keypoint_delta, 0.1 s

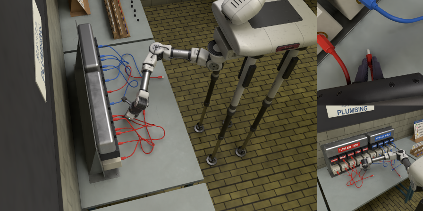R -161 1623 1046, -45 88 17, 34 0 94, 12. Base. Camera 1640, 2 82 57, 100 -3 0

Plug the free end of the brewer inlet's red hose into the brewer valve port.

R500487500504500511496500489 B500500500
